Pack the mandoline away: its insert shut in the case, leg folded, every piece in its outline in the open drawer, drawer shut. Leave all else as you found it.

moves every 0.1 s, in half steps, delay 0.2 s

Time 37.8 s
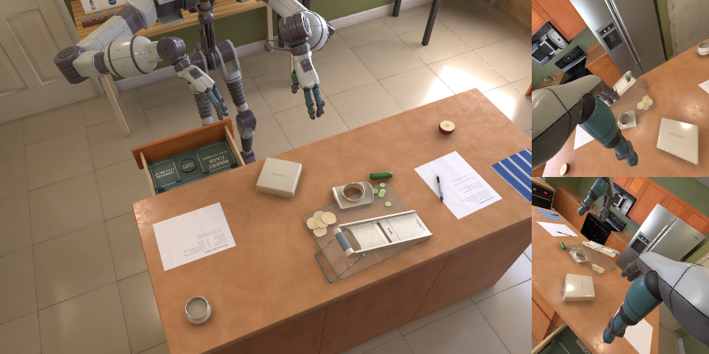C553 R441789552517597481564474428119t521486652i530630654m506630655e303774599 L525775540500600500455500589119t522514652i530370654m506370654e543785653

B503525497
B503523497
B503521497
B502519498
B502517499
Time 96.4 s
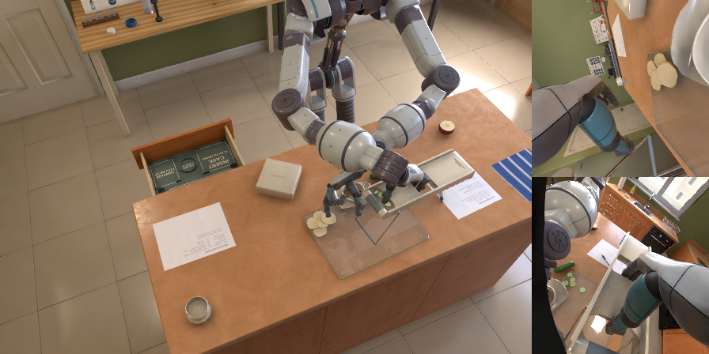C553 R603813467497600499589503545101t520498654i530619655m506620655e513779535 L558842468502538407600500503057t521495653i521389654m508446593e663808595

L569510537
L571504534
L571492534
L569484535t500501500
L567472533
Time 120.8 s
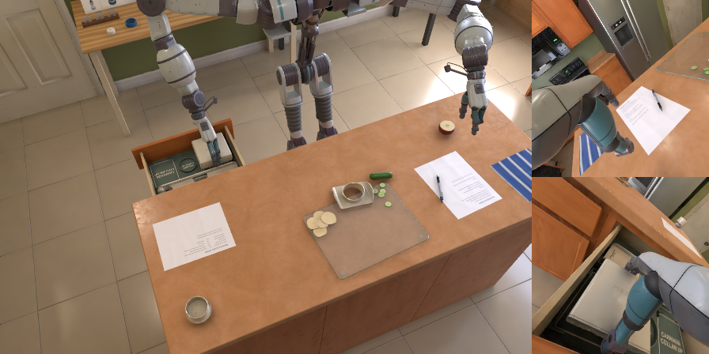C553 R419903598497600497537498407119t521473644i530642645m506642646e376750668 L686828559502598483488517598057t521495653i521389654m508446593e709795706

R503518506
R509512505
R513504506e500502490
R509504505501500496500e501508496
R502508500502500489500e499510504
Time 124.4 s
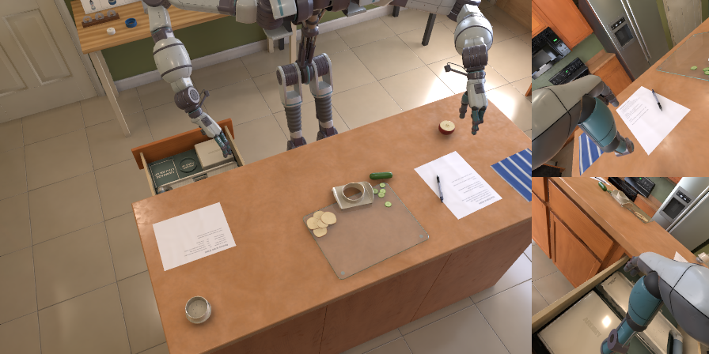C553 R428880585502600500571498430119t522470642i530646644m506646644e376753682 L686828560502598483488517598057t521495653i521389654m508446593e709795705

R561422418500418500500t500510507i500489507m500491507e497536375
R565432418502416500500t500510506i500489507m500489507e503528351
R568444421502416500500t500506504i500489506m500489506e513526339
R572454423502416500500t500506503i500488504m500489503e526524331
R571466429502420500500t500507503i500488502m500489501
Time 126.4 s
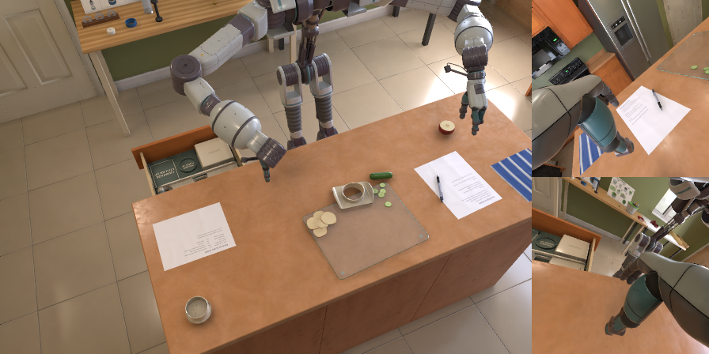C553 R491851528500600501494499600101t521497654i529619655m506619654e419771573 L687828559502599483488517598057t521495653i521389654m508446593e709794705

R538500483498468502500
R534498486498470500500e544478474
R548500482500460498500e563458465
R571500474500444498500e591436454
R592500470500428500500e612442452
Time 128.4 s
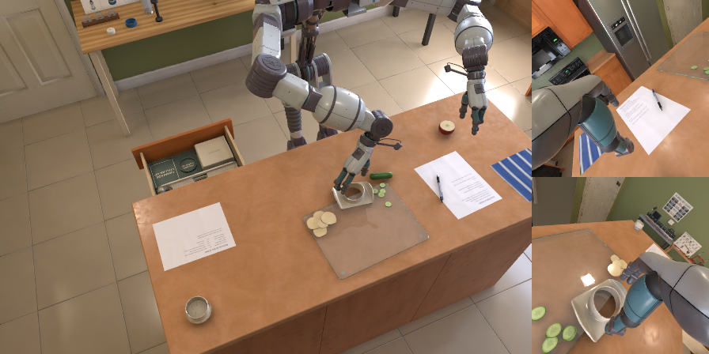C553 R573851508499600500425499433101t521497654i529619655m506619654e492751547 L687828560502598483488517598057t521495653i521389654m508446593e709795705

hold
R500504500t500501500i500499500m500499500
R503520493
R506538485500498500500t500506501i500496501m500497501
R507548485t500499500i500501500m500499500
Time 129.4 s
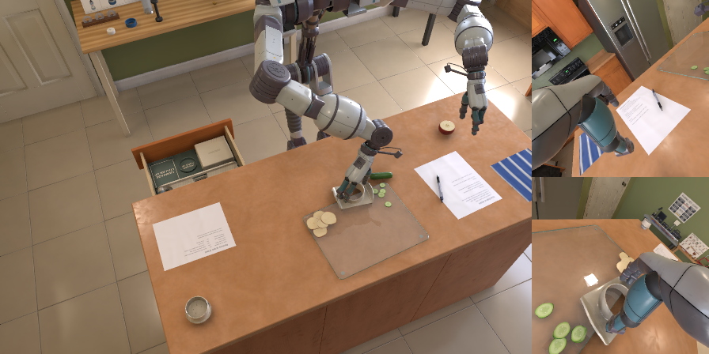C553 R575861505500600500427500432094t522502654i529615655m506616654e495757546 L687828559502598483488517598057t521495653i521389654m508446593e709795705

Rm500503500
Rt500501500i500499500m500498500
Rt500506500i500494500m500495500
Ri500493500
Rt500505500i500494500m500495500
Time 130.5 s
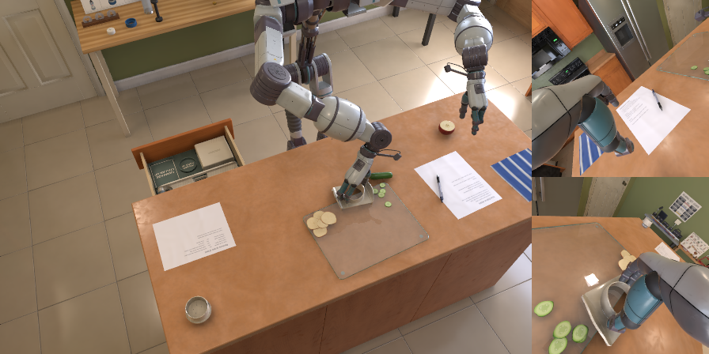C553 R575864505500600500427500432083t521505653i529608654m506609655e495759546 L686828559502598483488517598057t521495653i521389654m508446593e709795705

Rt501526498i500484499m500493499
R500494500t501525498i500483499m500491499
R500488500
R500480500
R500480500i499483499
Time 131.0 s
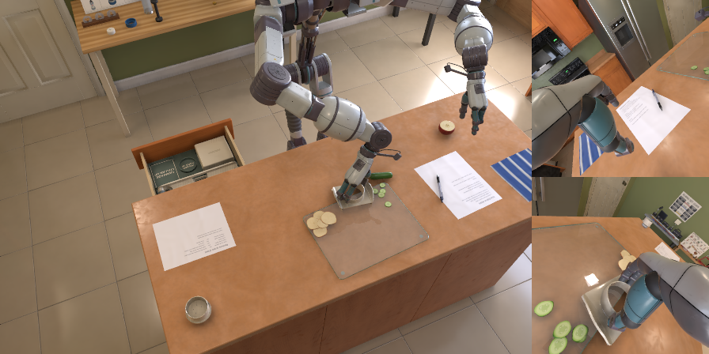C553 R575863505500600500427500432080t521508653i530607655m506609654e495759546 L686828559502598483488517598057t521495653i521389654m508446593e709795705

R500486500
R500494500
hold
hold
hold
R494474499500504500500
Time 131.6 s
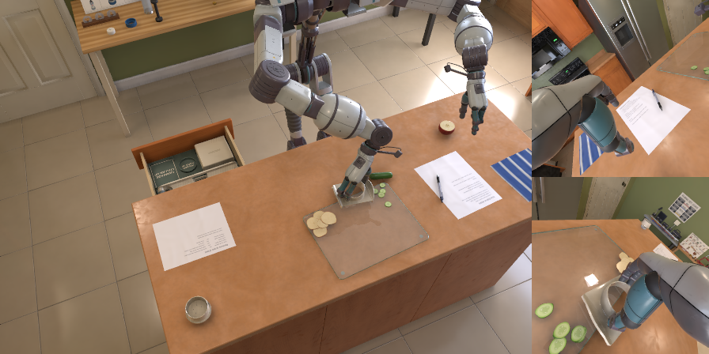C553 R575860505500600500427500432080t522508653i530607654m506609654e494757546 L686828559502598483488517598057t521495653i521389654m508446593e709795705

R481450497500512500500
R448440493500530500500
R413454491500550500500e452478504
R390464485502564502500
R383464482502568502500
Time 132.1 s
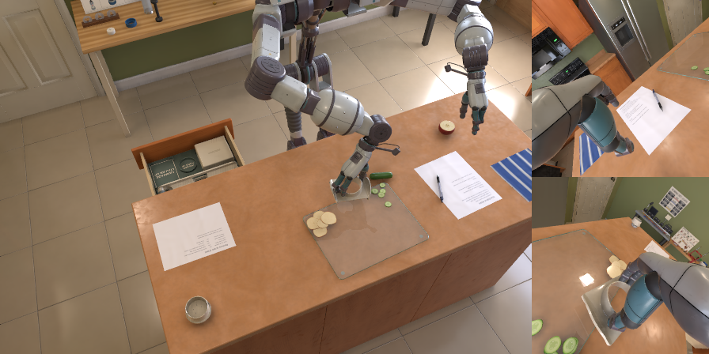C553 R568851504500600500418500443080t522508653i530607654m506609654e490753546 L687828560502598483488517598057t521495653i521389654m508446593e709795705

R381468482502570502500
R382470486500570502500
R380472488500570502500e433496514
R381474492502570502500e440476516
R380476496502570502500e438476519
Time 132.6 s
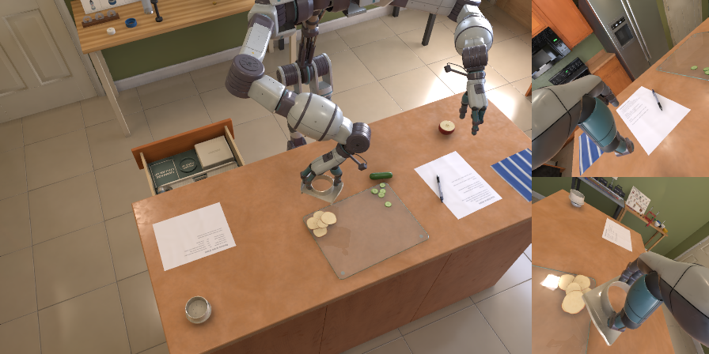C553 R539843500501600500400501498080t522508653i530607654m506609654e473752548 L686828559502598483488517598057t521495653i521389654m508446593e709795705

R378482501502570502500e428492520
R379488503502570502500e421508524
R381490504502568502500e421512526
R394492508502560502500e426510529
R411496511502552502500
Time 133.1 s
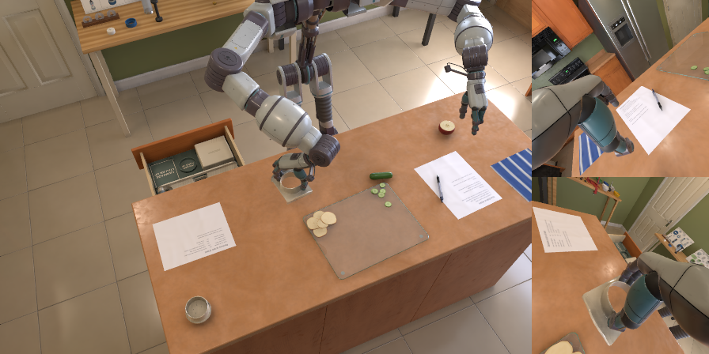C553 R509839500501600500417501556080t522508653i530607654m506609654e455749554 L687828560502598483488517598057t521495653i521389654m508446593e709795706

R435496509500540502500
R451498508500530500500
R453500508500528500500
R443500510502532500500
R420500516502544500500
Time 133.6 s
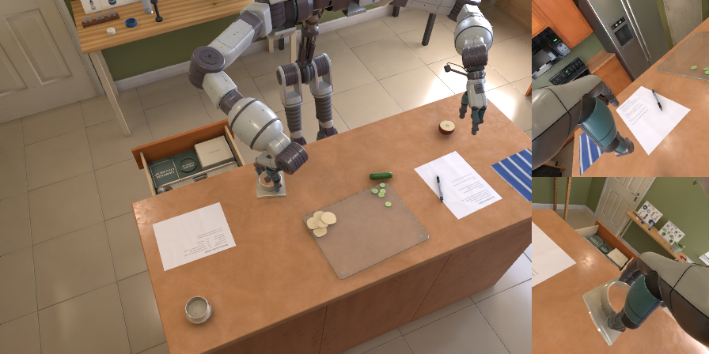C553 R490838503502600500444501583080t522508653i530607654m506609654e440751560 L686828560502598483488517598057t521495653i521389654m508446593e709795706

R397500524500558500500
R381500531500566500500e407512563
R380500535500568500500e407512571
R383498540500568500500e404522579
R385498542500570500500
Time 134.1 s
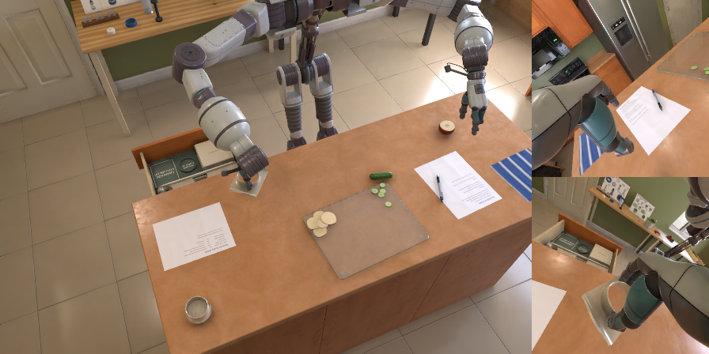C553 R467838508502600500487501599080t522508653i530607654m506609654e422755570 L686828559502598483488517598057t521495653i521389654m508446593e709795705

R386500546502570500500
R387500550500568498500
R389502554500566500500
R390506557500566500500
R394512559500566500500
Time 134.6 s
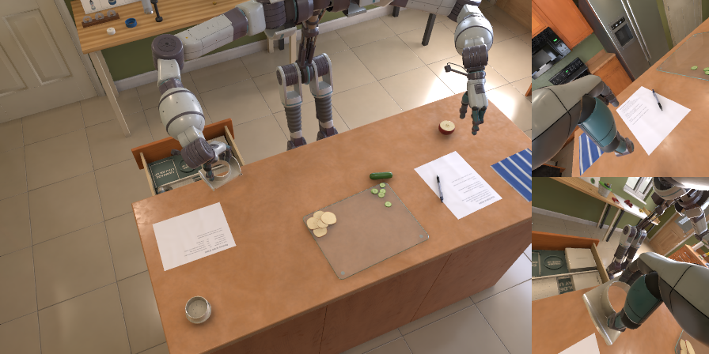C553 R438838519502600498546501589080t522508653i530607654m506609654e399761593 L687828559502598483488517598057t521495653i521389654m508446593e709795706

R397520560500566500500
R401528562500566500500
R404538565500564500500e455544626
R408548567498560498500e465546624
R414556568498558498500e472540622
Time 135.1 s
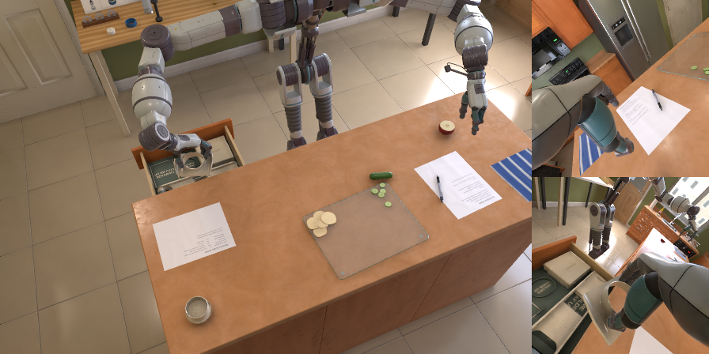C553 R411843534500600498587500549080t522508653i530607654m506609654e383770623 L686828559502598483488517598057t521495653i521389654m508446593e709795706

R418562567498556500500e480532617
R424566566498554500500e487530612
R428574567500552500500e494532605
R431576569500552500500e499534602
R432572564498552500500e503532601
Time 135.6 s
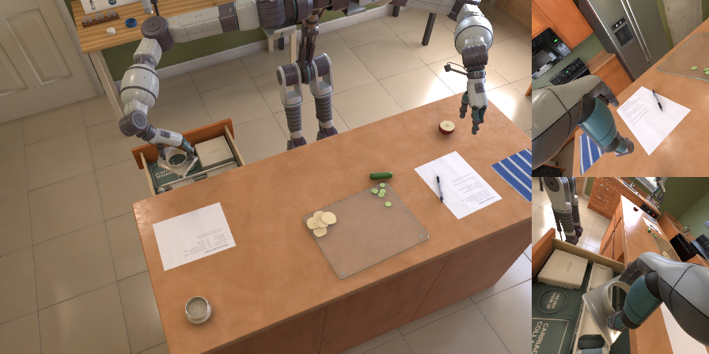C553 R390858551500600497600500500080t522508653i530607654m506609654e376779652 L686828560502598483488517598057t521495653i521389654m508446593e709794706

R431574569498552502500e506530596
R430574567498550502500
R432574564498548502500i499483499m501492500
R442570555498540500500e513526563
R456564540498532500500e511530543
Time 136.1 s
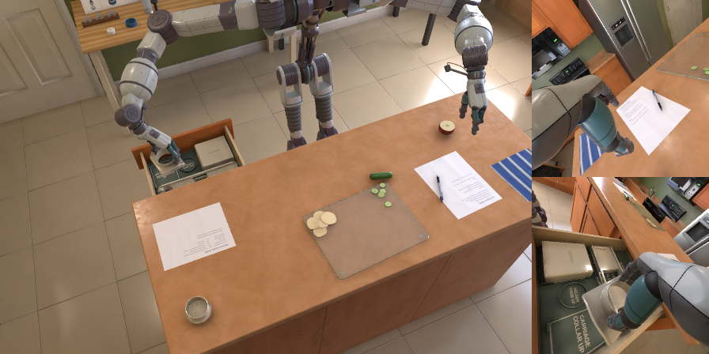C553 R372877568498600498590501456080t522508653i530607654m506609654e377787676 L686828560502598483488517598057t521495653i521389654m508446593e709795705

R470562525498518500500e510532521
R480558514498508502500e507530503
R487554506e510538498
R492544503e509538494
R496526503e505522495
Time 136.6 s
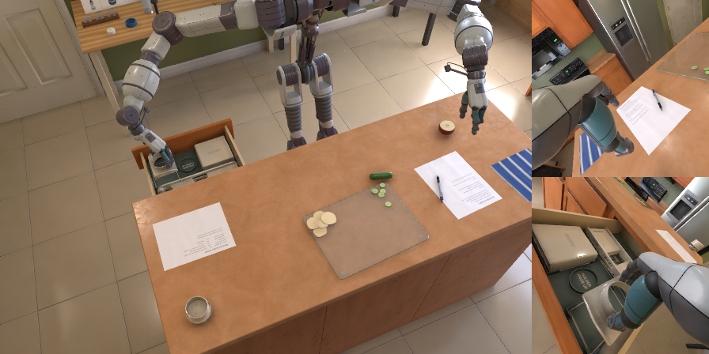C553 R363893576498600497580500440080t522508653i530607654m506609655e380794684 L686828560502598483488517598057t521495653i521389654m508446593e709794706

hold
hold
hold
hold
R496514503
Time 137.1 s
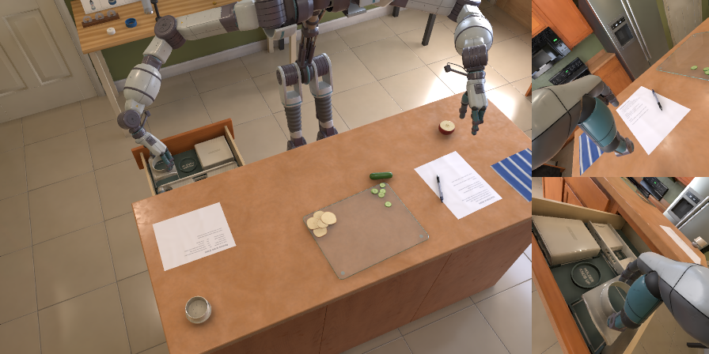C553 R362898576498600497580500440080t522508653i530607654m506609655e381799684 L686828560502598483488517598057t521495653i521389654m508446593e709795705

R492528503
R491536506498500498500
R493534505
R495532505e508524497
R498528502
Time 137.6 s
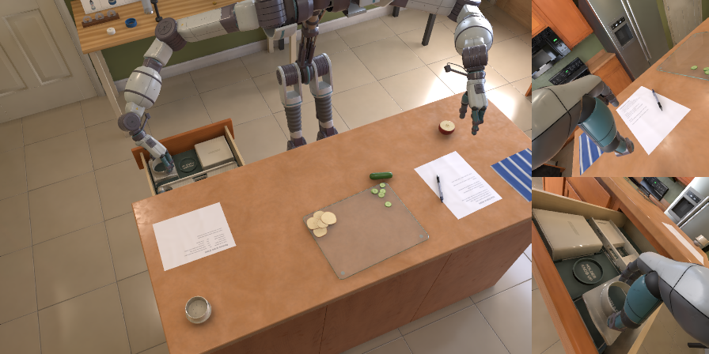C553 R361903577498600496580499440080t522508653i530607654m506609655e381801682 L686828559502598483488517598057t521495653i521389654m508446593e709795705

R500524500
R500522500
R500512500
R500504500
hold
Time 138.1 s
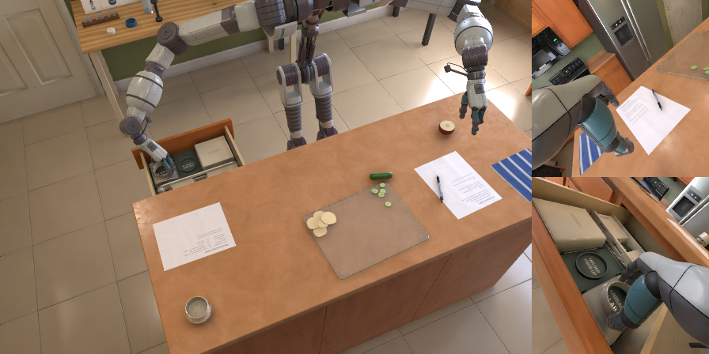C553 R361910578498600496580499440080t522508653i530607654m506609655e383806681 L686828560502598483488517598057t521495653i521389654m508446593e709795705

hold
R498498498495500497500
R495492497493500495500
R495498497493500495500
R497508496495500495500
R498516498
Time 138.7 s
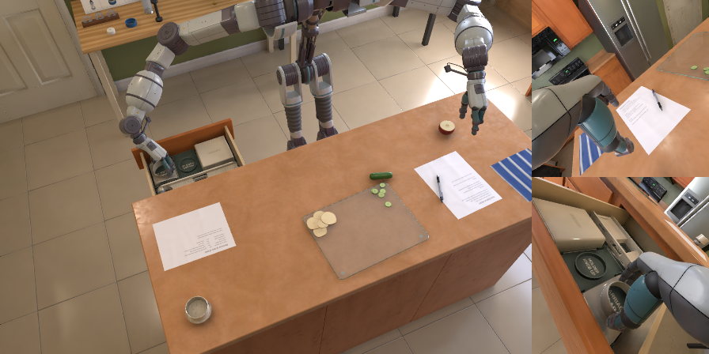C553 R360909577499600494580497440080t522508653i530607654m506609655e383806681 L687828560502598483488517598057t521495653i521389654m508446593e709795705

R498520498t499525498m501492499
R498518498
hold
hold
R496508499
R496506499t500518500i499487500m500494500
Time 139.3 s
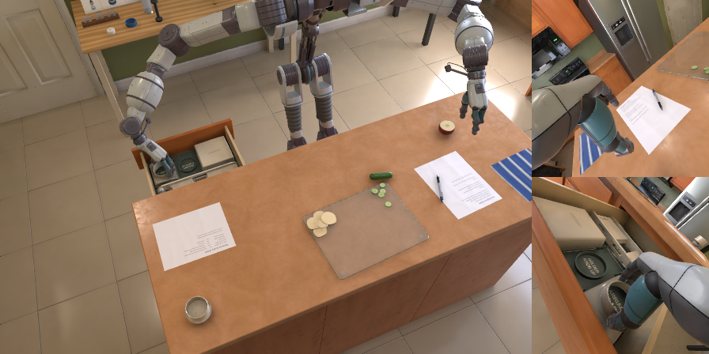C553 R361910577500600493580495440080t522508653i530607654m507609655e384808680 L687828560502598483488517598057t521495653i521389654m508446593e709795705

Rt500506500i499496500m500498500
Rt500499500i500501500m500501500
hold
Rt500499500
Rt500499500i499500500m500501500
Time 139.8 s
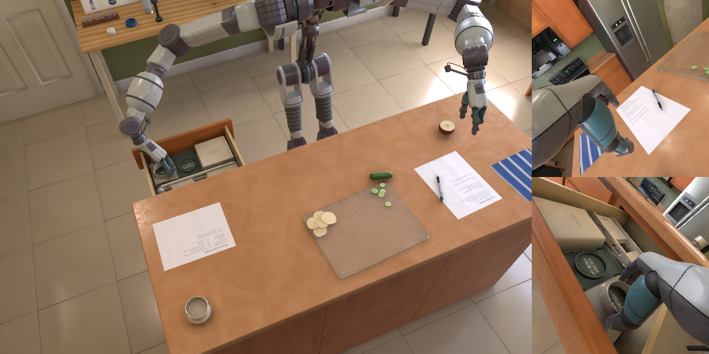C553 R360910577501600492580495440083t522507653i531610654m507610655e383808680 L687828560502598483488517598057t521495653i521389654m508446593e709795705

Rt500497500i500502500m500503500
Rt499493500i499505500m500506500
R500500500t499493500i500505500
Rt500494500i500503500m499502500
R500498500
R500486500i500499500e502498510
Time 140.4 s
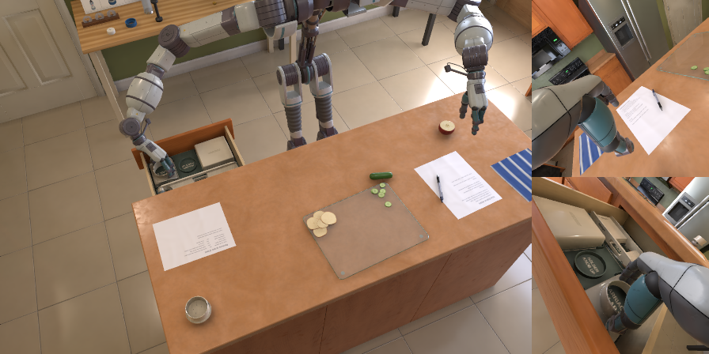C553 R360911577501600492580494440093t521501653i530615654m507615655e384808680 L687828560502598483488517598057t521495653i521389654m508446593e709795705

R500472500t500501500m500499500
R500458500t500502500
R498448502t500503500
R500440500e493470519
R500438500e493470517
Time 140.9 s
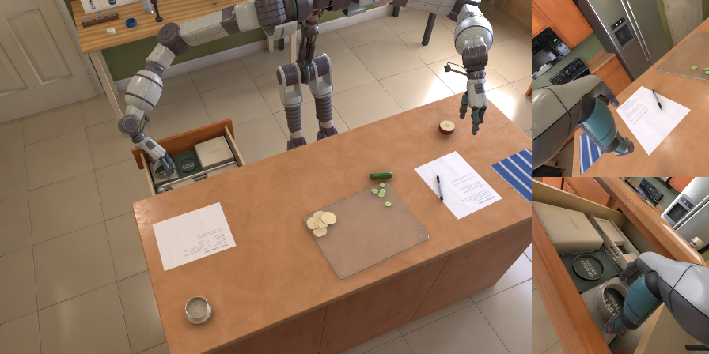C553 R360906577501600492580494440095t521499653i530615654m506615655e383806682 L686828560502598483488517598057t521495653i521389654m508446593e709794705

R500450500e494474513
R500464500e495480509
R500484500e499492504
R500494500e500500502
hold
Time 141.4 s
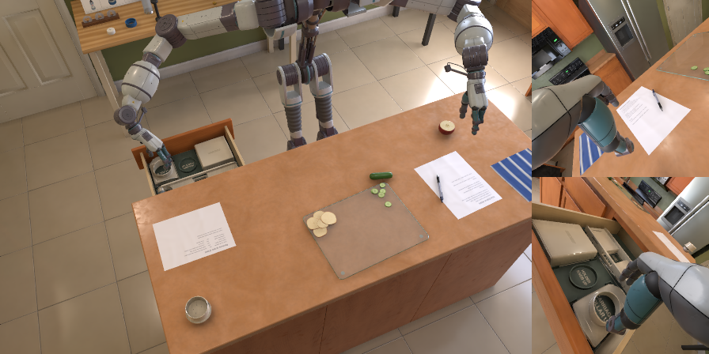C553 R360893577501600492580494440093t522501653i530615654m506615655e381799686 L687828560502598483488517598057t521495653i521389654m508446593e709794705

hold
hold
Li501499501m500500501
Lt500504501i502495501m499498514
Lt500511500i505492501m498486538
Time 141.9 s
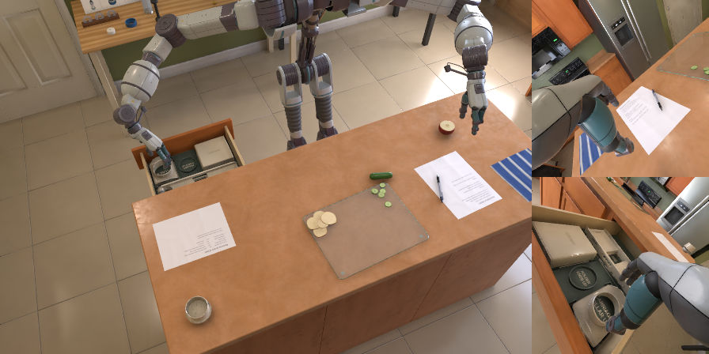C553 R360892577501600492580494440093t522501653i530615654m506615655e381799686 L686828560502598483488517598057t521495653i521389654m508446593e709795705

Lt500515499i507486499m497451556
Lt500514498i506491499m498435546
Li504491498m499446522
Lm501471503
Lm500484500
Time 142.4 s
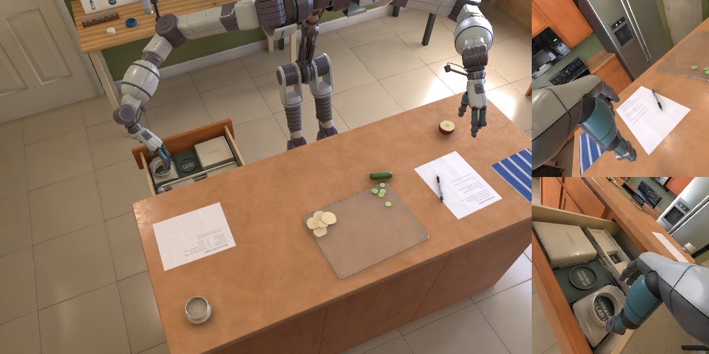C553 R360892577501600492580494440093t522501653i530615654m506615655e381799686 L686828559502598483488517598099t521510653i528375654m505405651e709795705

Lm500490500
R500490500
R500466500
R500438500e494470515
R500420502e496464521
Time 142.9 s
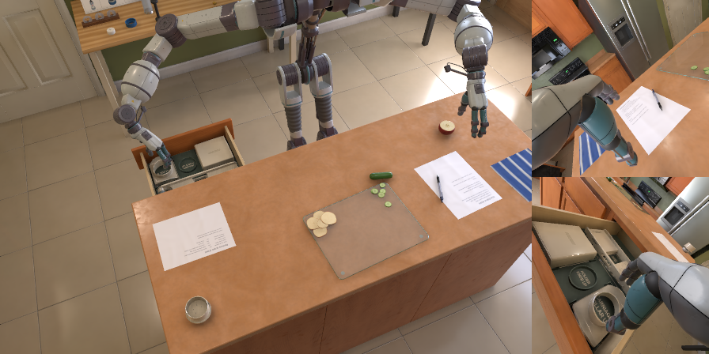C553 R360891577501600492580494440093t522501653i530615654m506615655e381799687 L686828559502598483488517598119t521514652i530370653m506370655e709795705

R500420502e495466517
R500438500e496474511
R500460498e497482507
R498484500e501494506
hold
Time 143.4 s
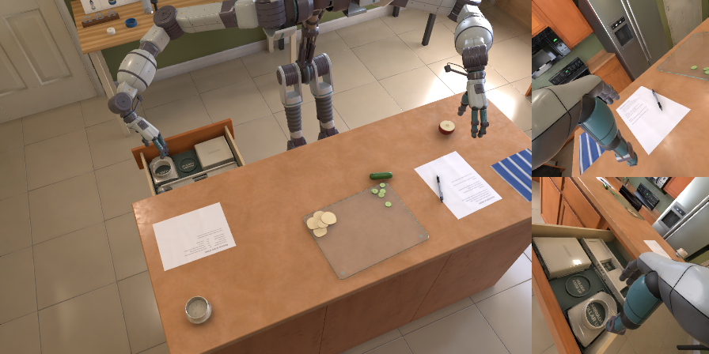C553 R360874577501600492580494440093t522501653i530615654m506615655e380791691 L687828560502598483488518598119t521514652i530370653m506370655e709794705

hold
hold
hold
B503497500
B510491500
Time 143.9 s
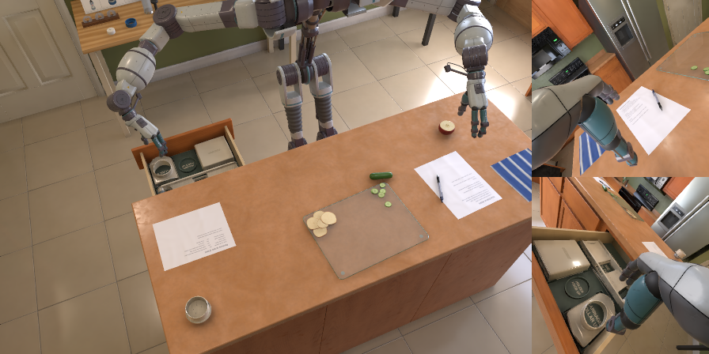C553 R360872577501600492580494440093t522501653i530615654m506615655e380790691 L686828559502598483488517598119t521514652i530370653m506370655e709795705

B520484501
B529477501
B536471501
B540466501
B543464501
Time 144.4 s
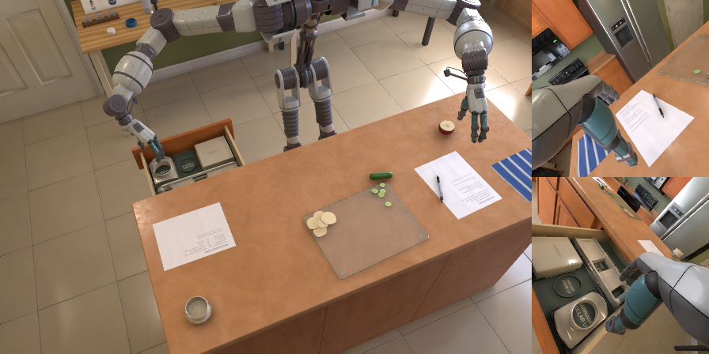C553 R357871567501600491580494440093t522501653i530615654m506615655e378790683 L684828550502598482488518598119t521514652i530370653m506370655e706795698

B543464501
B541466501
B536470501
B530475501
B523481501
